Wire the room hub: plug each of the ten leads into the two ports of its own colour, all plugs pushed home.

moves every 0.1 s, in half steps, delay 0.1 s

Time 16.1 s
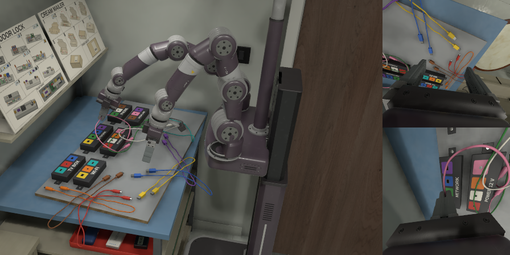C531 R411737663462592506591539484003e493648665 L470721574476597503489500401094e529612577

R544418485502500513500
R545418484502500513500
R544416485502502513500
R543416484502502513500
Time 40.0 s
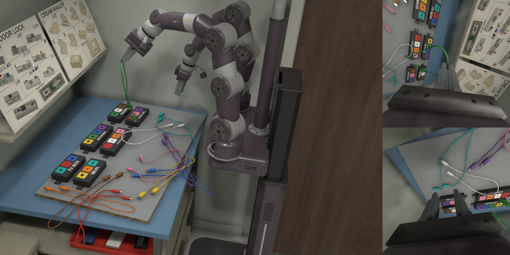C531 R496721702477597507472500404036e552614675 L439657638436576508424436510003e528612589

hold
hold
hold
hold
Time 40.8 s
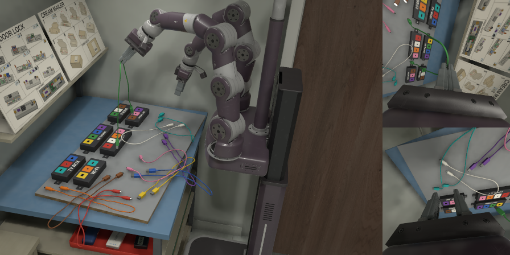C531 R496721702477597507472500404036e552614675 L439657638436576508424436510003e528612589

hold
hold
hold
hold
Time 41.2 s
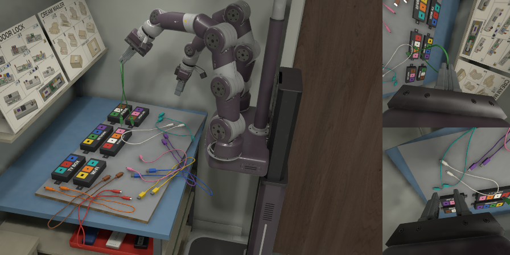C531 R496721702477597507472500404036e552614675 L439657638436576508424436510003e528612589

hold
hold
hold
hold
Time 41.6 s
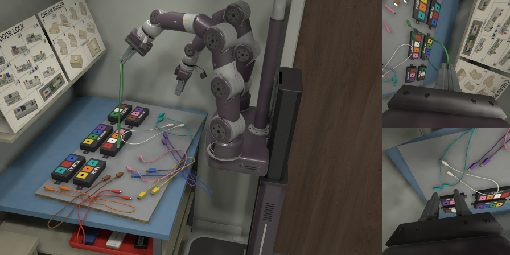C531 R496721702477597507472500404036e552614675 L439657638436576508424436510003e528612589

hold
hold
hold
hold
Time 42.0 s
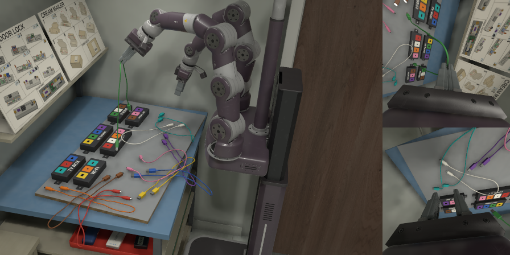C531 R496721702477597507472500404036e552614675 L439657638436576508424436510003e528612589

hold
hold
hold
hold
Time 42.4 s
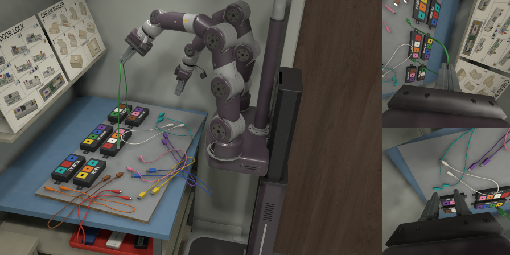C531 R496721702477597507472500404036e552614675 L439657638436576508424436510003e528612589

hold
hold
hold
hold
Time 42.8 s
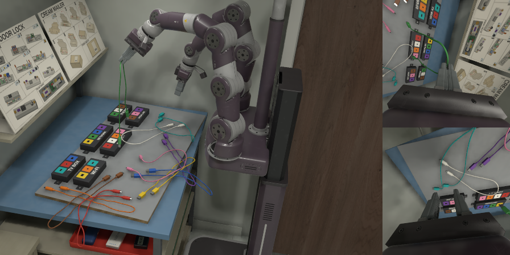C531 R496721702477597507472500404036e552614675 L439657638436576508424436510003e528612589

hold
hold
hold
hold
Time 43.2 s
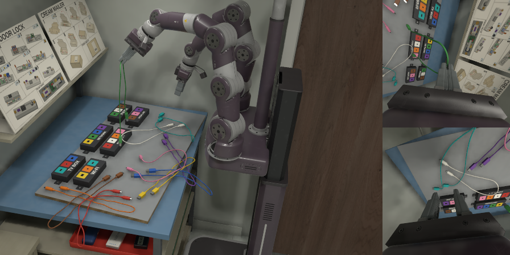C531 R496721702477597507472500404036e552614675 L439657638436576508424436510003e528612589

hold
hold
hold
hold
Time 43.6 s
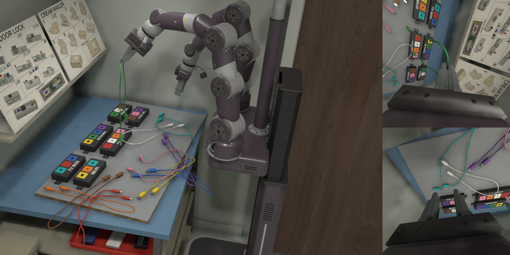C531 R496721702477597507472500404036e552614675 L439657638436576508424436510003e528612589

hold
hold
hold
hold
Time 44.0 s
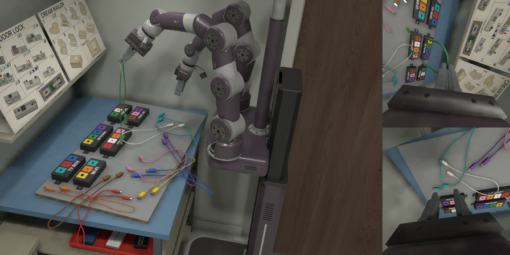C531 R496721702477597507472500404036e552614675 L439657638436576508424436510003e528612589

hold
hold
hold
hold
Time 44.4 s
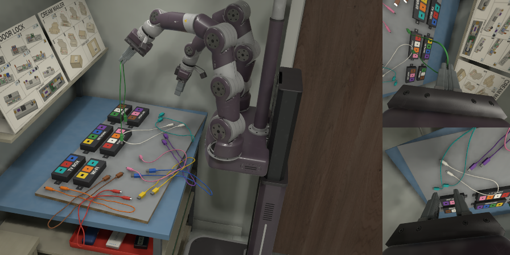C531 R496721702477597507472500404036e552614675 L439657638436576508424436510003e528612589

hold
hold
hold
hold
